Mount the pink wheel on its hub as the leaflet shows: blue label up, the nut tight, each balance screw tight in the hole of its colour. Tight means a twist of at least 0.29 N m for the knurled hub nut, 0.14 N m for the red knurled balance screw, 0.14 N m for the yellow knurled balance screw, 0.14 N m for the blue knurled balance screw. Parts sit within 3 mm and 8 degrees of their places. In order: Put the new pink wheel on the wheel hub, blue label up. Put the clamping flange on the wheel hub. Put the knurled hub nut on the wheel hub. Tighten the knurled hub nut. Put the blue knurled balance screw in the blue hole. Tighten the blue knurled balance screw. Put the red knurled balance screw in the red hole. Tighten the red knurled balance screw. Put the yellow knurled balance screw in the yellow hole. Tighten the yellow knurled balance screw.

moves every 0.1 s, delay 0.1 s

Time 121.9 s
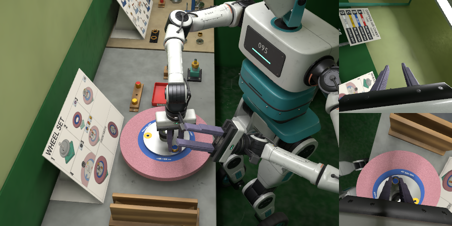C545 R506745449500600500400500498024e508664523 L509682412412457480538411525045e630700384

R500500501500558499500
R500500501500558499500
R500500501500558499500
R501500501500558499500
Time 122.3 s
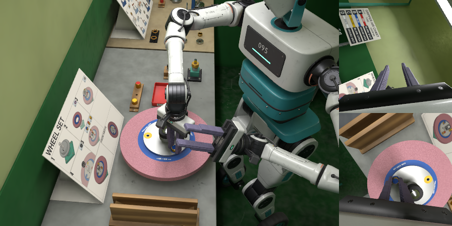C545 R506745449500600500426500567024e508661523 L509682411412457480538411525045e630700384

R501500500500558499500
R501500500500558499500
R501500500500558500500
R501500500500558500500
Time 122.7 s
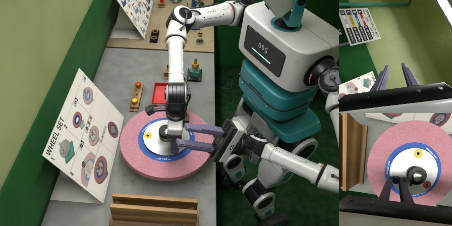C545 R506745449500600500515500599024e509659522 L509682412412457480538411525045e630700384

R500500500500556500500e505490497
R500500500500551500500
R500501500500541500510
R500500500500511500500
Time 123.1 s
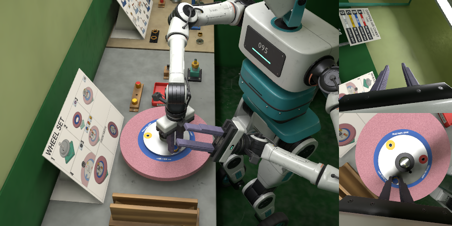C545 R506745449500600500577500564024e511655521 L509682412412457480538411525045e630700384

R500500500500479500500
R500500500500458500500
R500500500500448500500
R500501500500444500500
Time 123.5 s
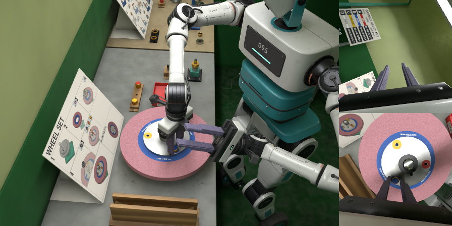C545 R506745449500600500556500583034e511656521 L509682412412457480538411525045e630700384

R500501500500444500500
R500500500500444500500
R500500500500444500500
R500500500500444500500
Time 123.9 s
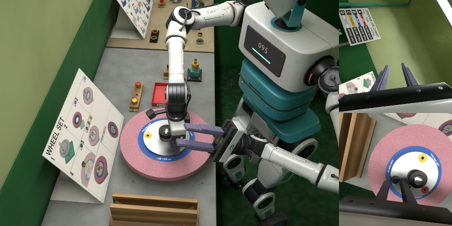C545 R506746449500600500475500597034e509660522 L509682412412457480538411525045e630700384

R500500500500444500500
R500500500500444500500
R500500500500444500500
R500500500500444500500
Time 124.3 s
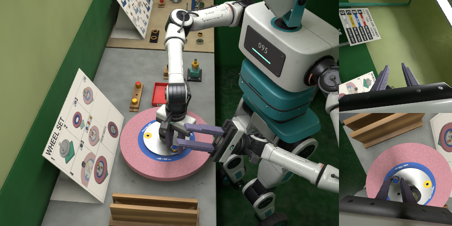C545 R506746449500600500411500546034e508663523 L509682412412457480538411525045e630700384

R500500500500444500500
R500500500500444500500e499502502
R500500500500444500500
R500500500500444500500
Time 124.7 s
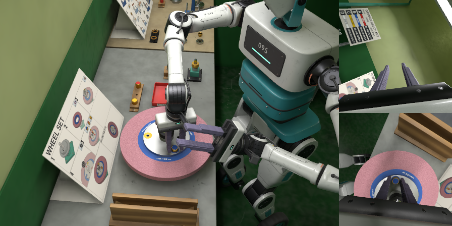C545 R506746449500600500407500464034e508665523 L509682412412457480538411525045e630700384

R500500500500444500500
R500500500500444500500
R500500500500444500500
R500500500501444500500
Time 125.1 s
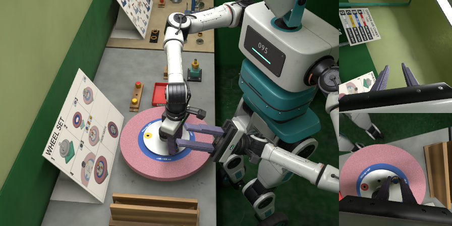C545 R506745449500600499465499406034e507667524 L509682412412457480538411525045e630700384

R500500500501446500466
R500500500500457500500
R500500500500470500500
R500500500500484500500
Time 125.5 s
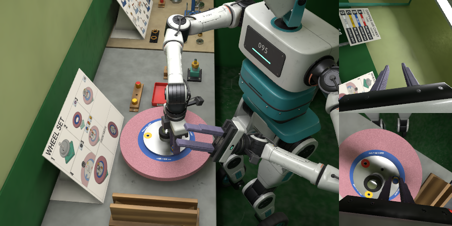C545 R506745449500600500535500406024e507668524 L509682412412457480538411525045e630700384

hold
hold
hold
hold
R500500500500518500500
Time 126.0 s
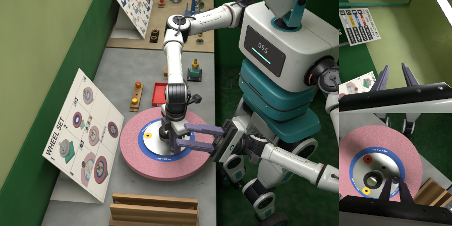C545 R506745449500600500543500410023e507669524 L509682412412457480538411525045e630700384

R500500500500538500500e501495499
R500500500500549500500
R500500500500555500500
R500500500500558500500
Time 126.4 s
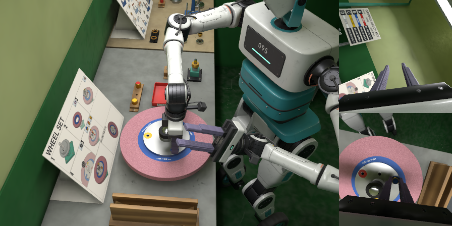C545 R506746449500600500498500400023e507667524 L509682412412457480538411525045e630700384

R500500500500558500500
R500500500500558500500
R500500501500558500500
R500500501500558500500e501494499
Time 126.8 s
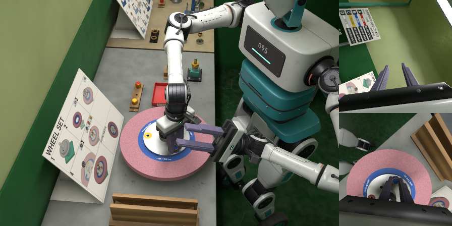C545 R506746449500600500416500446023e507666523 L509682412412457480538411525045e630700384

R500500501500558500500
R500500500500558500500
R500500500500558500500
R500500500500558500500
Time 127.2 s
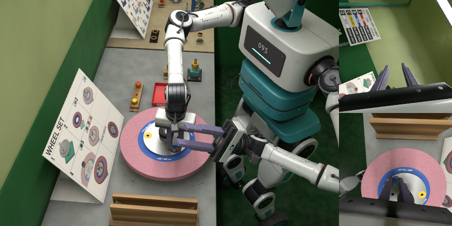C545 R506746449500600500405500530023e508664523 L509682412412457480538411525045e630700384

R500500500500558500500e503491498
R500500500500558500500
R500500500500558500500
R500500500500558500500
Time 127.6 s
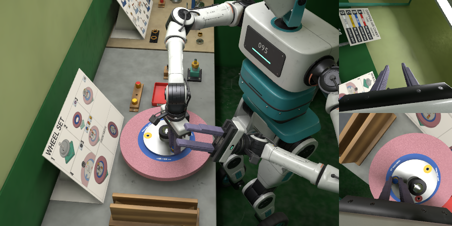C545 R506746449500600500462500592023e509661522 L509682412412457480538411525045e630700384

R500500500500556500500
R500500500500545500500
R500500500500532500500
R500500500500518500500
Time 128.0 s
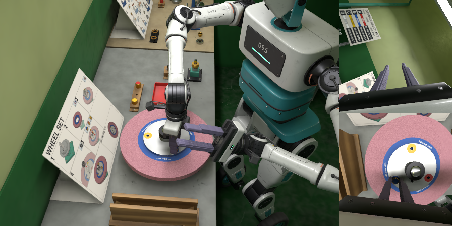C545 R506746449500600500532500595024e510658522 L509682412412457480538411525045e630700384

hold
hold
R500500500500501500515
hold
hold
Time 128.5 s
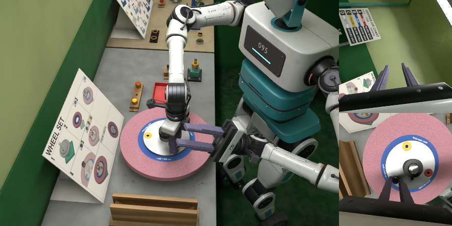C545 R506746449500600500541500591023e510658522 L509682412412457480538411525045e630700384

hold
R501498501500500500500
R508488504500494500500
R515477509500488500500
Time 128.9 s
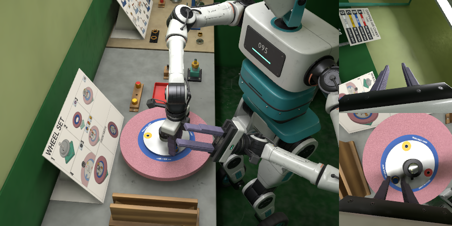C545 R506745449500600500542500591038e510658522 L509682412412457480538411525045e630700384

R522471520500480500500
R526471532500472500506
R519476544500468499500
R509484554501467499500
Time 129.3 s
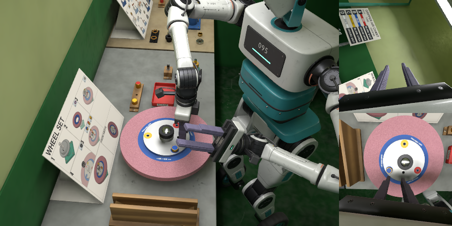C545 R515734458500600499514501599038e508648531 L509682412412457480538411525045e630700384

R497492559501466500500
R488498559501466500500e488499557
R481504558501466499500e491506558
R477508557501466499500e494512558
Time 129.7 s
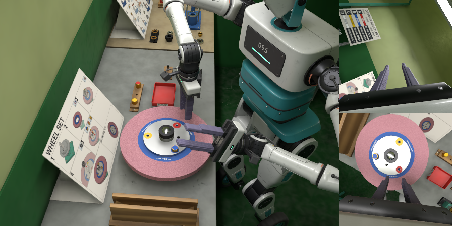C545 R515730482499600499464501593044e502645555 L509682412412457480538411525045e630700384

R474511555501466500500e497517557
R472513554501466500500e502517553
R470515552501467500500
R469515551501467500500
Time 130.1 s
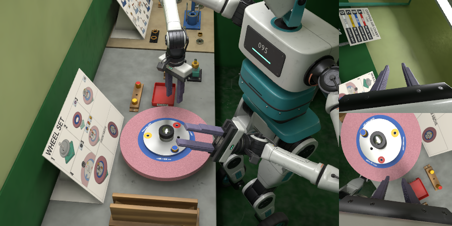C545 R505733503500600499427501568044e501651580 L509682412412457480538411525045e630700384

R469516550501466500500
R468517548501466501500
R467519547501466501500
R465519547501466500500e515513529
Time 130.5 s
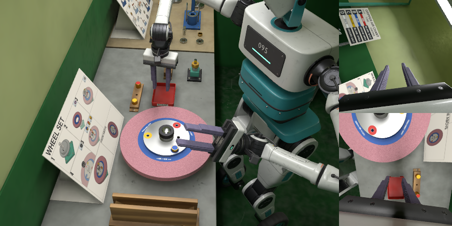C545 R490741528500600499402501518044e506660600 L509682412412457480538411525045e630700384

R465520546501466500500e514511524
R465520544500466501500e511510517
R468521541500468501500
R471521536501471501500
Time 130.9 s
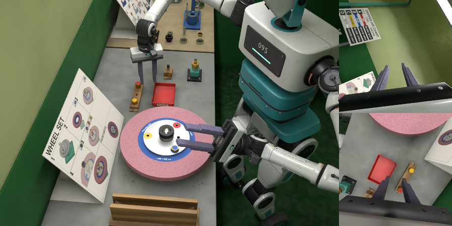C545 R475750548501600499405501468044e512666611 L509682412412457480538411525045e630700384

R478521527501478501500
R485520517501485500500
R493512508500492500500
R498504502
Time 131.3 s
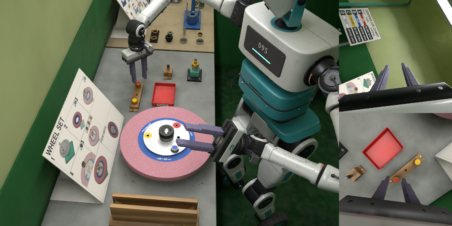C545 R465759560501600500421501439044e513669613 L509682412412457480538411525045e630700384

R500500500500500501500
hold
R500501499
R499508499
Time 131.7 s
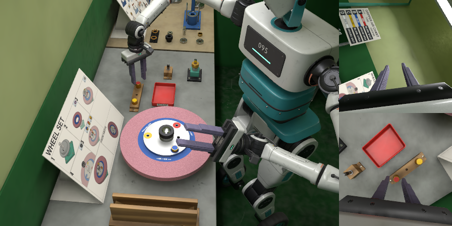C545 R465760561500600500423500437044e513670613 L509682412412457480538411525045e630700384

R498516499500499501500
R498517499
R499514500
R500508499
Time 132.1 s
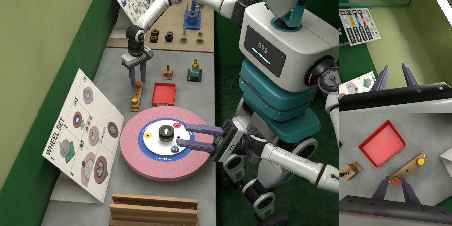C545 R464765560500600500423500436044e512671612 L509682412412457480538411525045e630700384

hold
hold
R499499500500500500460
R499500500500500500460
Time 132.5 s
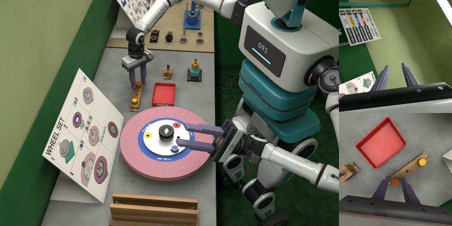C545 R464767560500600500423500436044e512672611 L509682412412457480538411525045e630700384

R500501500500500500460
R500501500500500500464
hold
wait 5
R502490497500497500500
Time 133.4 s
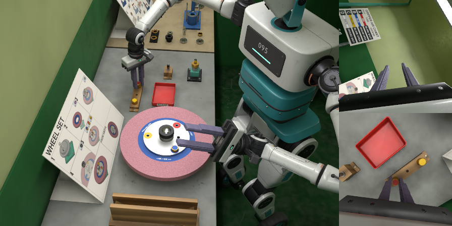C545 R464767560500600500423500436024e512672611 L509682412412457480538411525045e630700384

R505479492500492500500
R511473479500482500500
R517474469501473500500e495488492
R523474458501466500500e489486483
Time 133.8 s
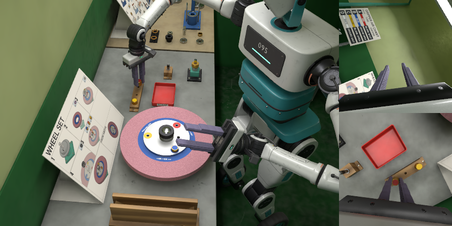C545 R466760556499600500433499426024e512670611 L509682412412457480538411525045e630700384

R526473452501462499500e487486479
R528473449500459499500e485487473
R528475448500458499500e485485469
R529477447500459500500
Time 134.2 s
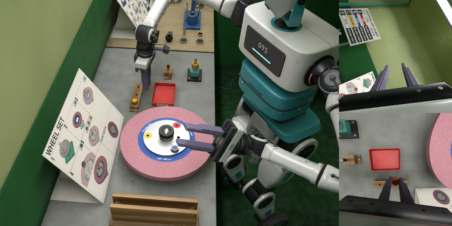C545 R475750539499600501475500403024e507664603 L509682412412457480538411525045e630700384

R529478447500459500500
R530480447500459499500
R530482446500459499500
R530486445500459499500e492490449
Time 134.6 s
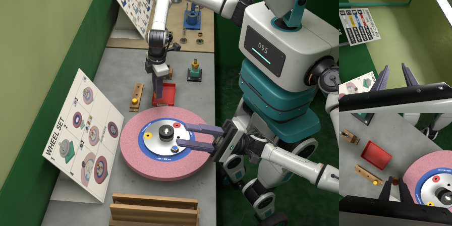C545 R488740516499600501537501407024e500658585 L509682412412457480538411525045e630700384

R530490444500459500500e495492447
R528497448499462500500e498498450
R524505455499466500500e500504456
R517514468499475500500e500510469
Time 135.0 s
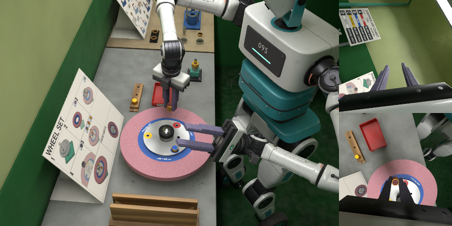C545 R503735489499600501588501452024e498655562 L509682411412457480538411525045e630700384

R510518481499484500500e500510480
R504513492499492500500
hold
hold
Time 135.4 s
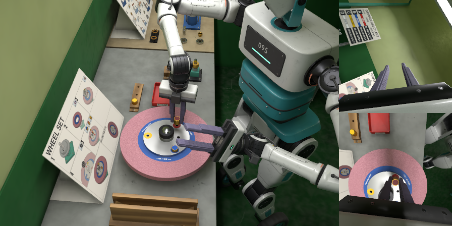C545 R508741479499600501597501477024e498659552 L509682412412457480538411525045e630700384

hold
R500502501
R500504501
R500504501
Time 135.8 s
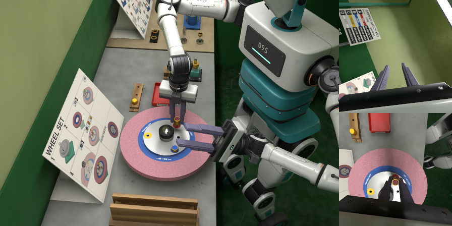C545 R508741479499600500598501478024e498659552 L509682412412457480538411525045e630700384

R500504501
R500504501
R500504500
R500503500
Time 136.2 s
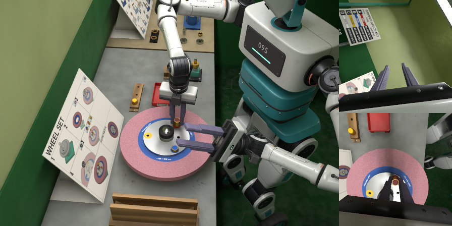C545 R508743480499600500597501478024e498660552 L509682412412457480538411525045e630700384

R500502499
hold
hold
R500502499500518500500
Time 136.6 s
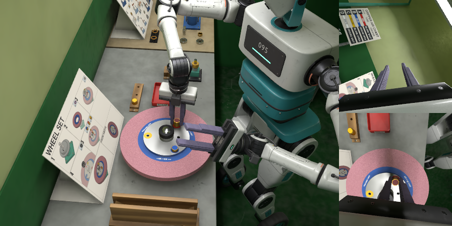C545 R508744480499600500597501478024e498660553 L509682412412457480538411525045e630700384

R500502499500537500500
R500502499500549500500
R500502499500555500500e502493497
R499503499500557500500
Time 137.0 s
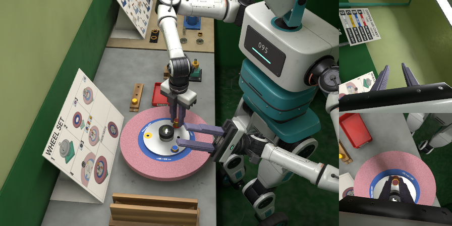C545 R508744480500600500570501429024e498660552 L509682412412457480538411525045e630700384

R499503500499558500500
R499503500499559500500
R499503500500559500500e502493498
R499502501500558500500
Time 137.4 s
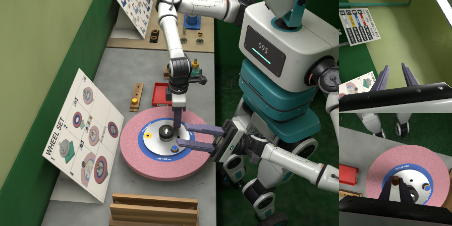C545 R508744480500600500492500400024e498657551 L509682412412457480538411525045e630700384

R499503501500558500500
R499503501500559500500
R499503502500559501500e503491498
R499503502500558501500
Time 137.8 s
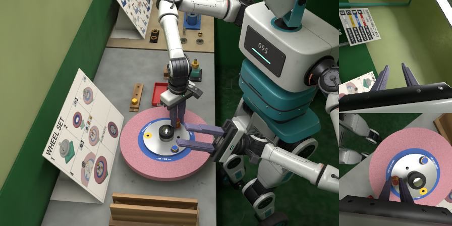C545 R508744479500600500419500442024e499654550 L509682412412457480538411525045e630700384

R500503502500558501500
R500503503500559501500
R500503503500559500500e504489498
R501503503500558500500
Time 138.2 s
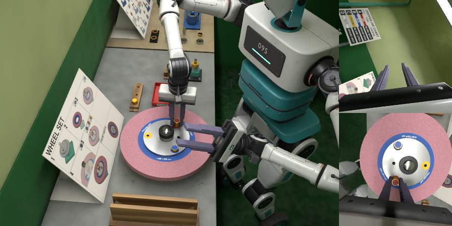C545 R508744479500600500401500514024e501651549 L509682412412457480538411525045e630701384

R501503503500558501500
R501503502500558500500
R502503502500558500500
R502503502500559500500e507487493
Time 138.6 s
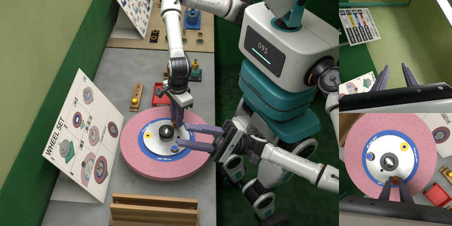C545 R507744479500600500447500584024e502646548 L509682412412457480538411525045e630700384

R502503502500559500500
R502503501500558500500
R502503501500557500500
R502503500500552500500
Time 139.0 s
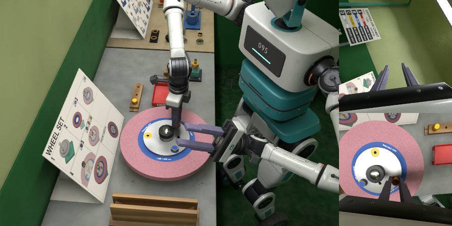C545 R507744480499600500540500592024e505641545 L509682412412457480538411525045e630700384

R502503500500542500510
R502503500500512500500
R502503500500480500500
R502503500500458500500
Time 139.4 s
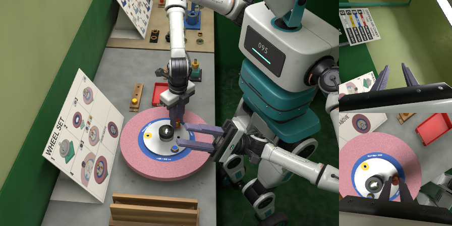C545 R507744480500600501574500567024e508638544 L509682412412457480538411525045e630700384

R502503500500448500500
R500500499500445500500e493510506
R499499500500445500500
R499500500500445500500
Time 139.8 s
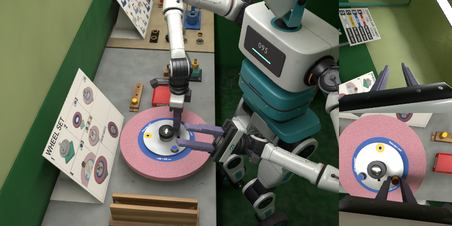C545 R508745480500600500502500600034e505642546 L509682412412457480538411525045e630700384

R500500500500445500500
R500500500500445500500
R500500500500445500500e496509504
R500500500501445500500
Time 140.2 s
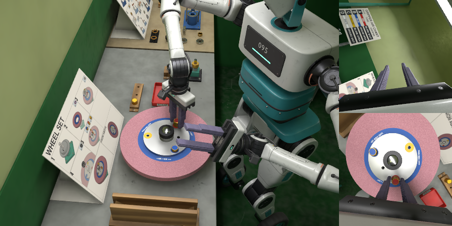C545 R508745480500600500427500569034e502647548 L509682412412457480538411525045e630700384

R501500500501445500500
R500500500500445500500
R500500501500446499500e497507503
R500500500500446499500
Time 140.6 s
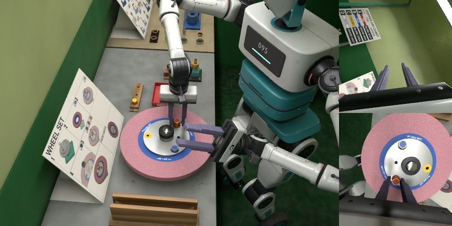C545 R508745480499600500400500493034e500652550 L509682412412457480538411525045e630700384

R500500499500445500500
R500501500500445500500
R500500500501445500500
R500500500501445500500e499504500
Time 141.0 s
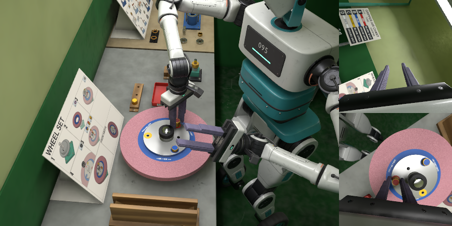C545 R508745480500600500438500422034e499655551 L509682412412457480538411525045e630700384

R500500500500445500500
R500500500500445500500
R500500500500445500500
R500500500500445500500e499504501
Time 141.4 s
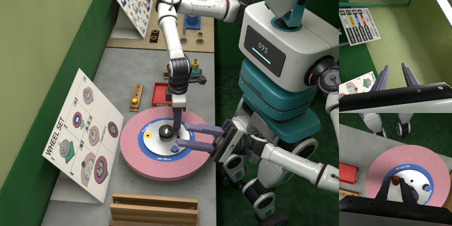C545 R508745480500600500505500400034e498658552 L509682412412457480538411525045e630700384

R500500500501445500500
R500500500501445500500
R500500500500447500466
R500500500500457500500
